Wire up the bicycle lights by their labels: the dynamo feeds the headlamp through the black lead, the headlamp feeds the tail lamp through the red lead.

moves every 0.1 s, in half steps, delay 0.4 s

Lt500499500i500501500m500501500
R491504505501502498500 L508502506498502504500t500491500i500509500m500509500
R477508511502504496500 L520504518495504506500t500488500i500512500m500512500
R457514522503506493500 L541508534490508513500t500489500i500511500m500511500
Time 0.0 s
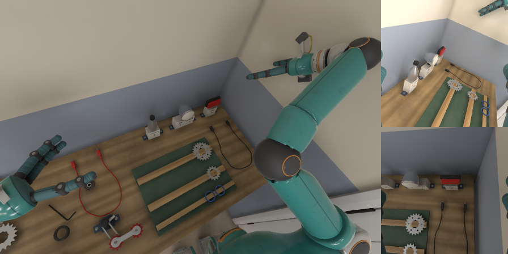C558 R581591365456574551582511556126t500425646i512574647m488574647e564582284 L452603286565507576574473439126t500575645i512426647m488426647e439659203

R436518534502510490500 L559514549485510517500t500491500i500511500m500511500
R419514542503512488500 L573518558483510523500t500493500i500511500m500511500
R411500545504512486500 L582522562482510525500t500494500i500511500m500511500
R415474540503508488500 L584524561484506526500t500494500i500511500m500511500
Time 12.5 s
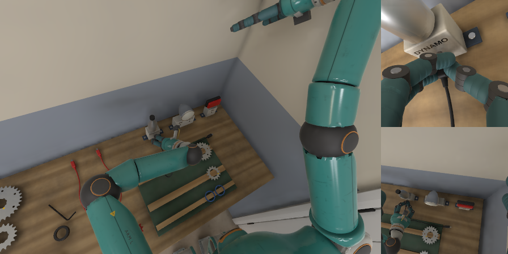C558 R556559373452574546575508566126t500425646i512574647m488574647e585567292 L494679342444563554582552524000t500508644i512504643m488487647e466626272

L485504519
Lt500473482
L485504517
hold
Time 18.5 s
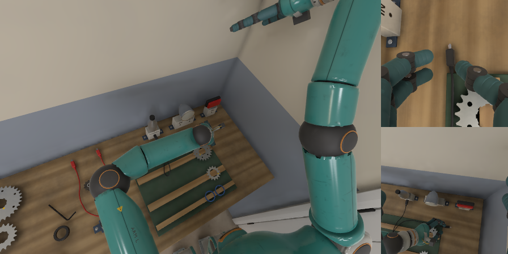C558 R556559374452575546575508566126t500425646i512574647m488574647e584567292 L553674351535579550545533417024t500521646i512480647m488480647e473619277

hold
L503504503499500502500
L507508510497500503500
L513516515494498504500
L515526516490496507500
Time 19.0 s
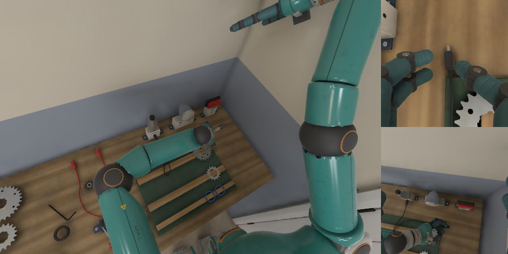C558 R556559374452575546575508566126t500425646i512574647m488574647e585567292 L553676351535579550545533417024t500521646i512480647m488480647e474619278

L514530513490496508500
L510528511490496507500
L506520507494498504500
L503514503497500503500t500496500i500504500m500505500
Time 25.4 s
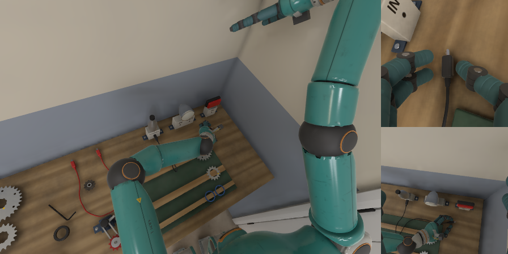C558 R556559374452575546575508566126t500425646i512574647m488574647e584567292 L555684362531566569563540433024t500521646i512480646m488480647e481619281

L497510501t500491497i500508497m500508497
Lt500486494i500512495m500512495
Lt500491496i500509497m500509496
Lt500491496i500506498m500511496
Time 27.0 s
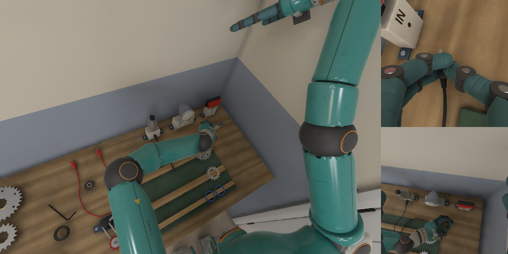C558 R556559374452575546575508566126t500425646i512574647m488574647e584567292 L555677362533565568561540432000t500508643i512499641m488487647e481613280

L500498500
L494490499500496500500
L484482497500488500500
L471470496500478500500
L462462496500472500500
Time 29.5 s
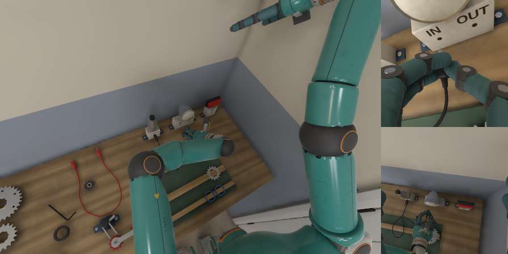C558 R556559374452575546575508566126t500425646i512574647m488574647e584567292 L527677353450565558587540529000t500508644i512499642m488487647e494615285

hold
hold
L498498504
L496498509
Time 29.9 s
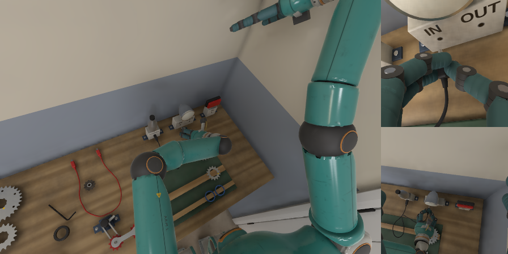C558 R556559374452575546575508566126t500425646i512574647m488574647e584567292 L525679354449565557586540531000t500509644i512499642m488487647e495617286

L494498513
L494500513500502500500
L494500513
L493500510
L495500511
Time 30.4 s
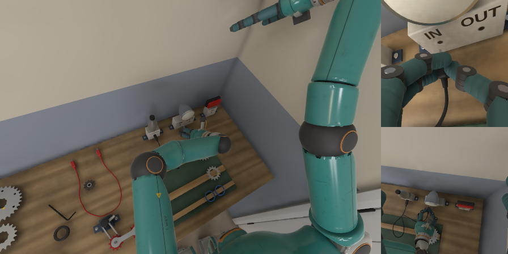C558 R556559374452575546575508566126t500425646i512574647m488574647e584567292 L525679356449565557586540531000t500509644i512499642m488487647e495617286

L492500512
L492500512
L490502513t500486494i500504499m500521491
L489502515t500483491i500506497m500523489
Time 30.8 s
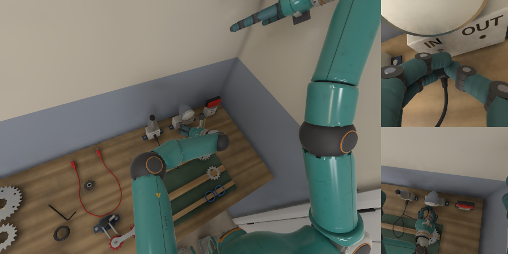C558 R556559374452575546575508566126t500425646i512574647m488574647e584567292 L523679358450565558587540530000t500508644i512499642m488487647e495617286

L489502515t500480489i500508496m500526488
L489500515t500477487i500509495m500528486
L488500517t500475485i500511494m500531484
L487502518t500474483i500511493m500532483
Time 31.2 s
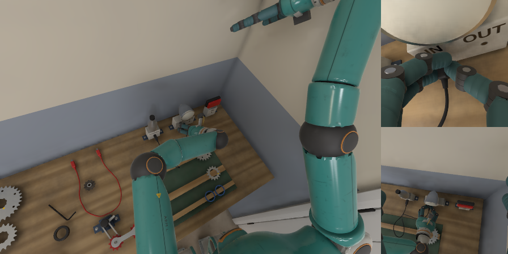C558 R556559373452575546575508566126t500425646i512574647m488574647e584567292 L523679360450565558587540530000t500508644i512500642m488487646e495617286

L485502517t500472481i500511493m500529485
L485502517
L485504517
hold
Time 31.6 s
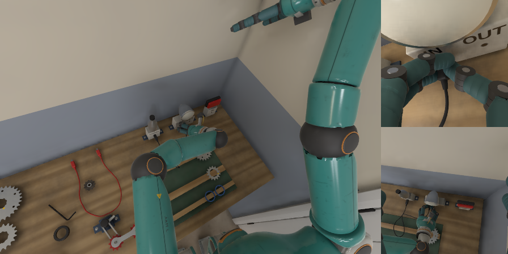C558 R556559373452574546575507566126t500425646i512574647m488574647e584567292 L522679360450565557587540530000t500507643i512503641m488487646e495618286

L485504517
hold
hold
L491502509
L497500501
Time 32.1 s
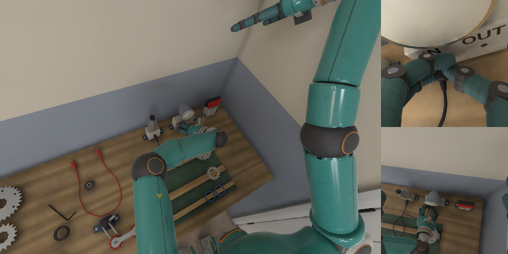C558 R556559373452574546575507566126t500425646i512574647m488574647e584567292 L522680361450565557587540530000t500506642i512503640m488486646e495618286

L499500497
L502500496
hold
Lt500478487i500506496m500527487
Lt500480488i500505497m500527488
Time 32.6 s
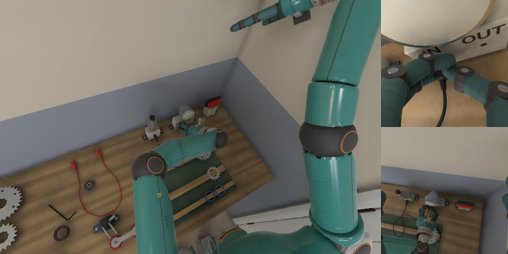C558 R556559374452575546575508566126t500425646i512574647m488574647e584567292 L523680360450565558586540530000t500506642i512503640m488486647e495618286

Lt500477486i500508496m500529486
Lt500481489i500508496m500524490
Lt500493497i500503499m500508497
Lt500501500i500499500m500499500
Lt500502500i500498500m500498500
Lt500503500i500497500m500497500
Lt500504499i500496500m500497499
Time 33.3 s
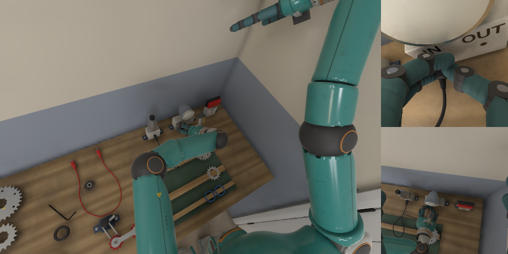C558 R556559374452575546575508566126t500425646i512574647m488574647e584567292 L523679360450564558586540530000t500506643i512502641m488485648e495618286

Lt500509501i500486504m500494499
Lt500509502i500484505m500497499
Lt500508502i500485504m500499499
Lt500505502i500490503m500501500
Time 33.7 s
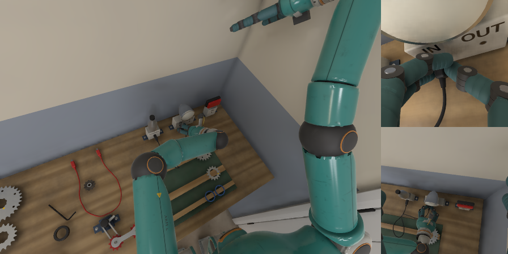C558 R556559374452575546575508566126t500425646i512574647m488574647e584567292 L523680360450565558586540530002t500510643i512500641m488482648e495618286

Lt500503501i500492502m500501500
Li500492503
L498498499t500501500i500492503
L502492496i500491503
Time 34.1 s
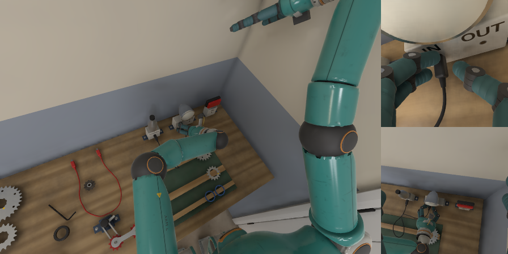C558 R556559374452575546575508566126t500425646i512574647m488574647e584567292 L523680360450565558587540530020t500519645i512485645m488479647e495618286

L506484492i500492502
L513468486i500494501
L517452477i500500499e500464496
L504438467i500503499e485452489
L483436459i500504499e471448482
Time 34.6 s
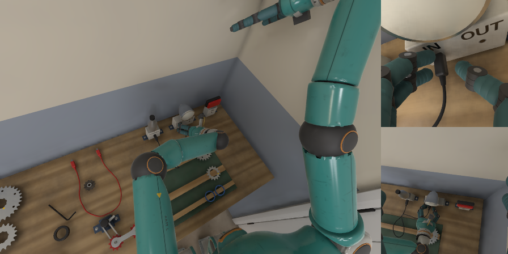C558 R556559374452575546575508566126t500425646i512574647m488574647e584567292 L524678359450564558586540530024t500521645i512479647m488480647e495617286

L449452457e442460473
L421482457
L403500458
L402502459
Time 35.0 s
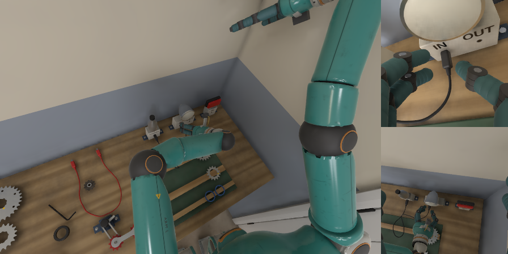C558 R556559374452575546575508566126t500425646i512574647m488574647e585567292 L525667353450564558587540530025t500521645i512478647m488480647e492607283

L405506458497498501500
L405506458
L405506457e426492435
L405504457498500499500e428492427
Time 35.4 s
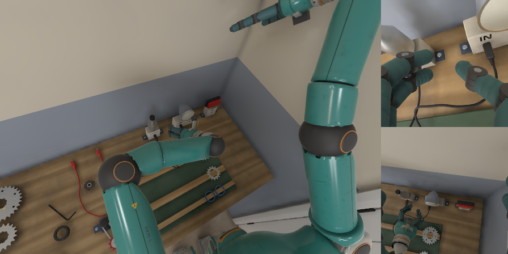C558 R556559374452575546575508566126t500425646i512574647m488574647e585567292 L508663343450565558587540530024t500521645i512479647m488480647e473604274

L406504455498498499500e434494423
L407504453498498499500
L407502453498498499500
L407502453498498499500
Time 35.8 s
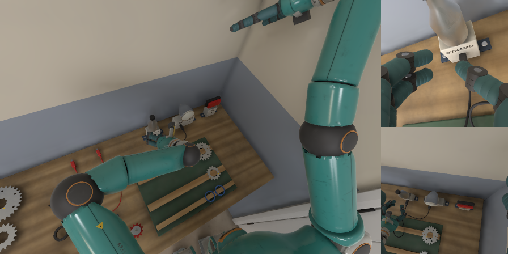C558 R556559374452575546575508566126t500425646i512574647m488574647e584567292 L487665334450565557586540530024t500521645i512480647m488480647e457603260

L407502453
L408500451
L409500449e472498399
L410498447500498500500
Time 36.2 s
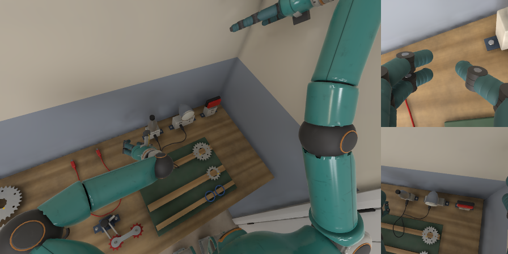C558 R556559374452575546575508566126t500425646i512574647m488574647e584567292 L467665323450566556586540531024t500521645i512480647m488480647e444603240

L411496448
L413500449
L416512457
L426524468502500501500
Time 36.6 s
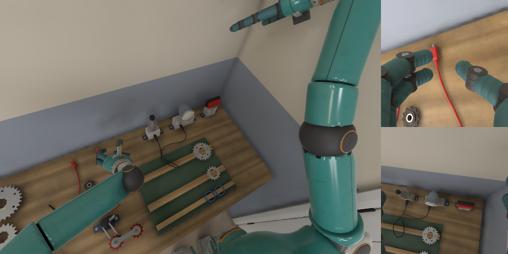C558 R556559374452575546575508566126t500425646i512574647m488574647e584567292 L447666312449566555586540531024t500521645i512480647m488480647e437603218

L446536484
L464540497
L480534504
L491524505
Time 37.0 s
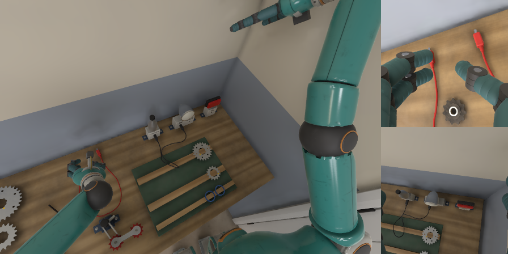C558 R556559373452575546575508566126t500425646i512574647m488574647e584567292 L429667301449566555586540532024t500521645i512480647m488480647e436605201

L497512503
hold
hold
L496504505
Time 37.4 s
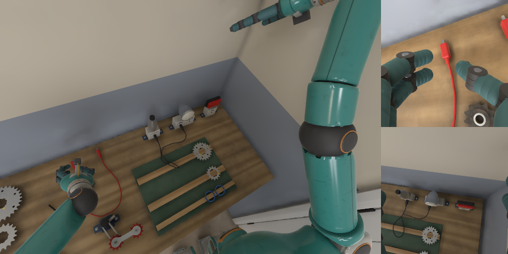C558 R556559374452575546575508566126t500425646i512574647m488574647e584567292 L422675300449566555586540532024t500521645i512480647m488480647e436607202

L490508513500498500500
L482518520
L477524527
L476528524500498500500e499506535
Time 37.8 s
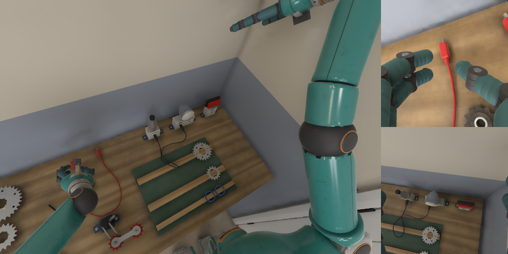C558 R556559374452575546575508566126t500425646i512574647m488574647e584567292 L421676301449566555586540532024t500521645i512480647m488480647e436607203

L482528520e500504533
L490522513
L495518506t500496500i500504500m500504500
L497514501i500505500m500505500
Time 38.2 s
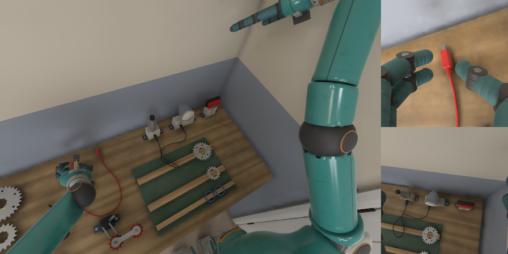C558 R556559374452575546575508566126t500425646i512574647m488574647e584567292 L416681305448566554585540533024t500521645i512480647m488480647e435608209

L498510499t500496500i500505500m500505500
L498510499i500502499m500503499
L499510497t500489496i500509497m500509497
Lt500482492i500515494m500516494
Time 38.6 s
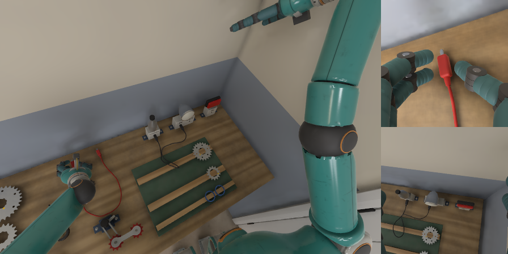C558 R556559374452575546575508566126t500425646i512574647m488574647e584567292 L415684308448565555585540533018t500517645i512482647m488482647e435609212

Lt500482491i500515494m500516493
L498502499t500491497i500507498m500512496
Lt500486493i500507498m500519492
Lt500480489i500510496m500524489
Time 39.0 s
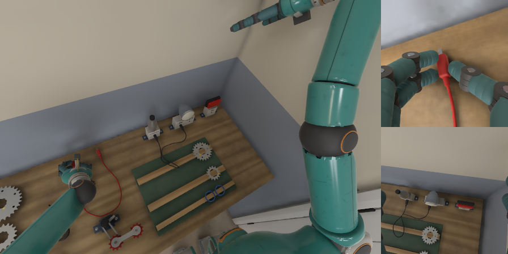C558 R556559374452575546575508566126t500425646i512574647m488574647e584567292 L415685307448565555585540533003t500509643i512491644m488487646e435610212

L498500499t500477485i500513493m500528486
L498494499
L500480500t500479487
L501466503t500484492i500505498m500525489
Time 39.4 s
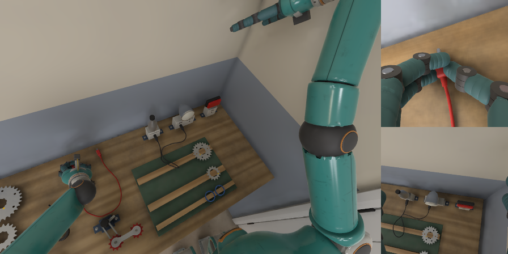C558 R556559374452575546575508566126t500425646i512574647m488574647e584567292 L415685307448566555585540533000t500507642i512499641m488486646e435610213

L500462500t500490496i500501500m500521492
L500466500t500494498i500498501m500517493
L500476500m500517493
Lt500492496
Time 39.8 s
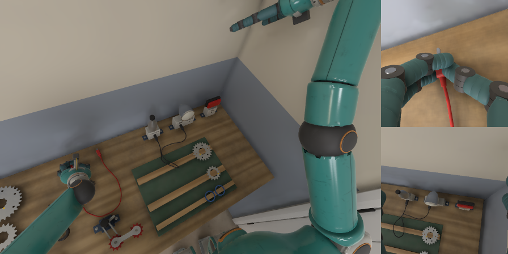C558 R556559374452575546575508566126t500425646i512574647m488574647e584567292 L415682307448566554585540533000t500506642i512501641m488486646e435609211

Lt500490496i500501500m500517493
hold
hold
L506484496500502500500
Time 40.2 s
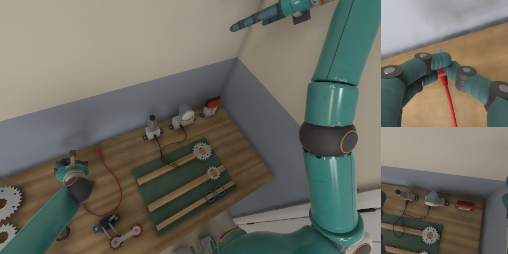C558 R556559374452575546575508566126t500425646i512574647m488574647e584567292 L415676307448566555585540533000t500508643i512499642m488486647e436607209

L516464490500504500500
L528440482500506500500
L541424477500508500500
L555418477500508500500i500502499m500518492
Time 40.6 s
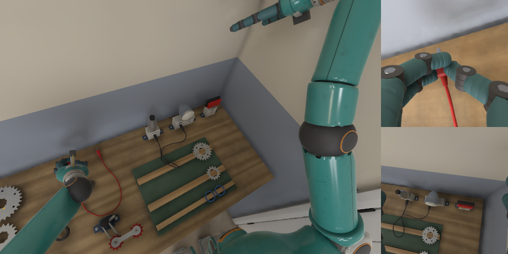C558 R556559374452575546575508566126t500425646i512574647m488574647e584567292 L416674307449566555586540532000t500508644i512499642m488486647e436607208

L565420479500508500500t500488495i500503499m500520492
L573426485500508500500t500485493i500505498m500522490
L580432488500508500500t500482490i500508496m500525488
L587442494500506500500t500479488i500510495m500528486
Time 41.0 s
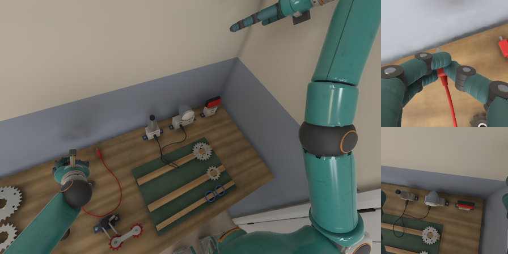C558 R556559374452575546575508566126t500425646i512574647m488574647e584567292 L424660303451566558587540528000t500508644i512499642m488486647e437604199

L594450497499506502500t500477485i500511493m500530484
L598458501t500478486i500510494e503474550
L600466507500504500500t500483491i500505497m500525488e509466566
L603474510t500485492i500504498e514462579
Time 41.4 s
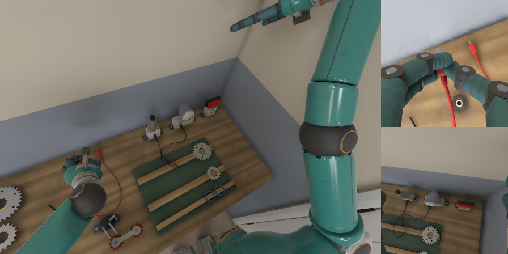C558 R556559374452575546575508566126t500425646i512574647m488574647e584567292 L442646300455565561589540524000t500507643i512501642m488486647e437602198

L604482513t500490496i500499500m500521491
L605488515500502500500t500492497i500499501m500519492
L604494517t500491496
L605498520e554460608
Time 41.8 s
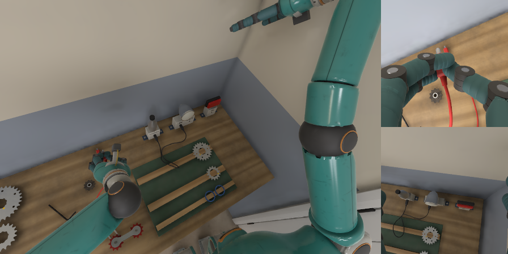C558 R556559374452575546575508566126t500425646i512574647m488574647e585567292 L464638302456565562589540521000t500507643i512501641m488486647e439595211

L606500524e567460608
L606504529500502500500e575468605
L602510532e582480599
L601516535e587488593
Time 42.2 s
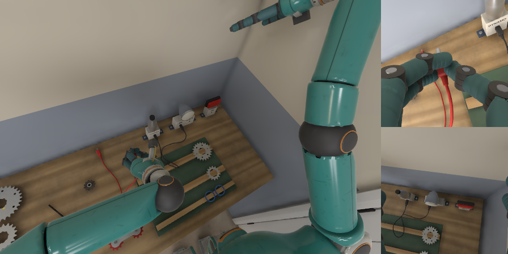C558 R556559374452575546575507566126t500425646i512574647m488574647e585567292 L487636306457565562589540520000t500508644i512500642m488487647e448587234

L597522542e591498586
L592530549501500498500
L585540554
L571548561t500488494i500502499m500520491
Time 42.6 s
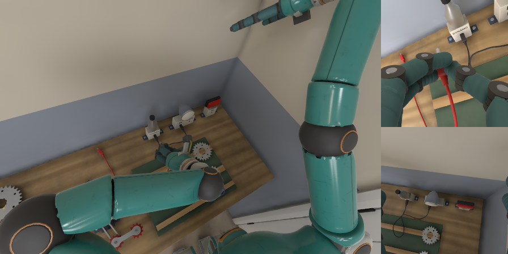C558 R556559374452575546575508566126t500425646i512574647m488574647e584567292 L509638313457565562589540520000t500508644i512500643m488487647e466582256

L557556568500500500500
L544566573500498500500t500485492i500504497m500523489
L534572575t500482490i500507496m500525487
L527572576503498499500t500479488i500509495m500528486
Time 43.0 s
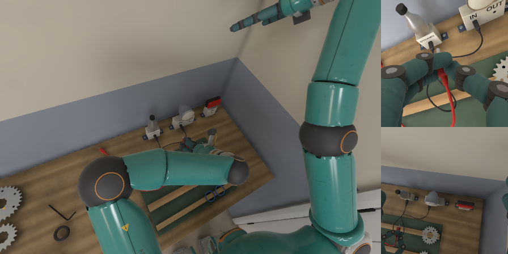C558 R556559374452575546575508566126t500425646i512574647m488574647e584567292 L528646325457565562589540520000t500508644i512500642m488487647e484587273

L522572576t500477486i500510494m500530484
L516570571t500474483i500512493m500532482
L510564564500500500500
L504554554500498500500i500512493m500534481
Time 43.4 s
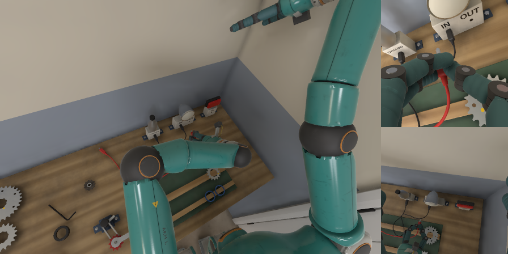C558 R556559374452575546575507566126t500425646i512574647m488574647e584567292 L536663344455565561589540523000t500507644i512502641m488487647e496599282

L500542544
L497530530
L496518518t500479488i500507496m500530484
L497510507t500485492i500503498m500526487
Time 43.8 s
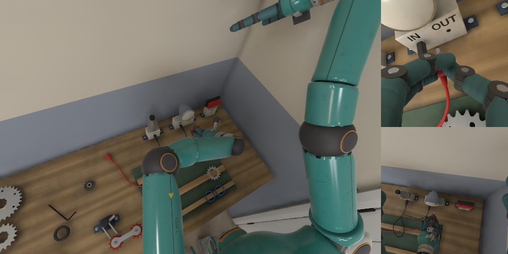C558 R556559374452575546575508566126t500425646i512574647m488574647e584567292 L538675356454565561588541524000t500507643i512503641m488487647e504610287

Lt500490496i500499501m500522490
Lt500491497i500498501m500521491
hold
L499498502
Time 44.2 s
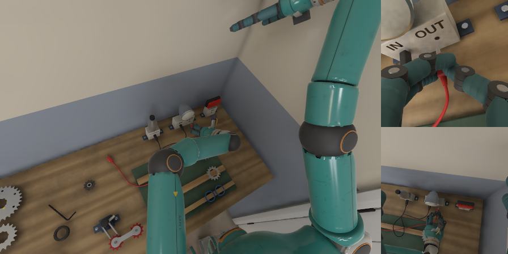C558 R556559374452575546575508566126t500425646i512574647m488574647e584567292 L537679360454565561588541524000t500507643i512503641m488487647e506615288

L500498504t500488494m500519491
L498498508
L497498512500502500500
L493500515
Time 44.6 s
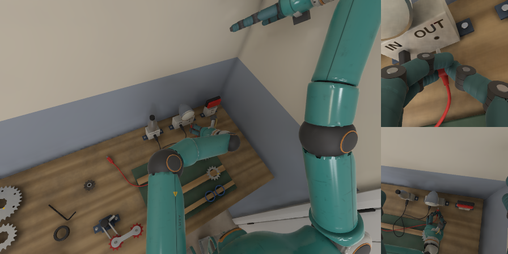C558 R556559374452575546575508566126t500425646i512574647m488574647e584567292 L537679360454565561588540524000t500509645i512501642m488487647e506614288

L492500512
L493500510
L495500511
L494500513
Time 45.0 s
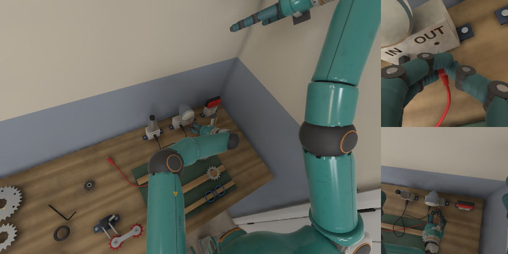C558 R556559374452575546575508566126t500425646i512574647m488574647e584567292 L536679363455565561589540523000t500508645i512501642m488487647e506615288

L492500514t500485493i500503499m500522490
L489502515t500482491i500506497m500524488
L487502518t500479488i500508495m500527486
L486502520t500476486i500509495m500529485
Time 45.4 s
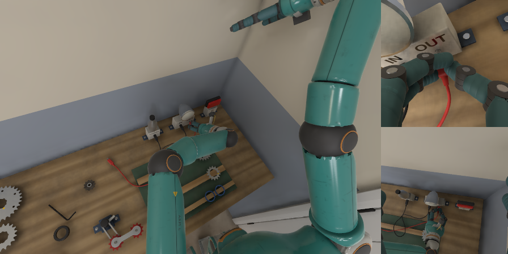C558 R556559373452575546575508566126t500425646i512574647m488574647e584567292 L535679365455565561589540523000t500509645i512501642m488487647e506615288

L488502517t500473483i500511493m500531482
L487502518t500473483i500511493m500532482
L485502519
L485502519t500471480m500529485
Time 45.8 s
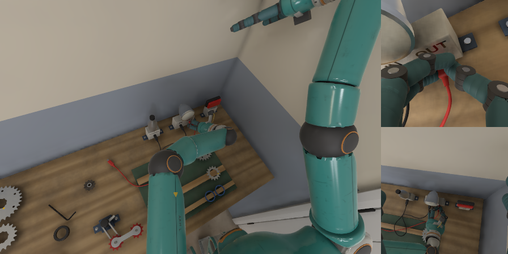C558 R556559373452575546575508566126t500425646i512574647m488574647e584567292 L534679366455565561589540522000t500508644i512503641m488487647e506616288

L485504519
hold
L487504518
L485506517
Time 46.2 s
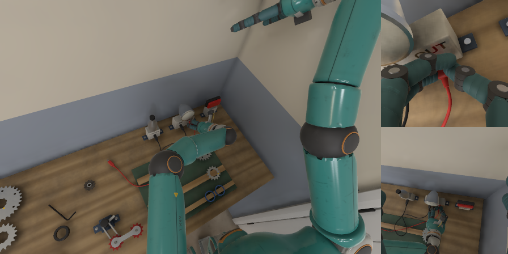C558 R556559373452574546575507566126t500425646i512574647m488574647e584567292 L534679366455566561589540522000t500507643i512504640m488487646e506616288

hold
hold
L491502509
L497502503t500474482m500531485
